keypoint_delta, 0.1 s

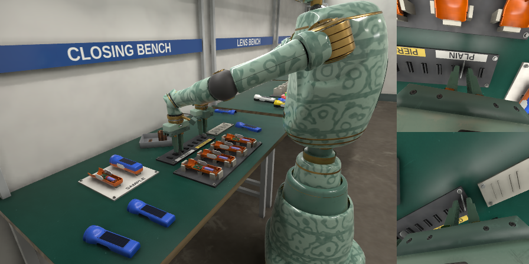R -1 417 1130, 0 100 -1, 78 0 63, 18. L -108 416 931, 0 100 0, -68 0 -73, 18. Base. Camera 452, -2 35 94, 100 5 0

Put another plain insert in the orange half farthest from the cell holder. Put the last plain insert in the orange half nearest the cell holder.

R500506501500500499500500499 L500506500 B500500500
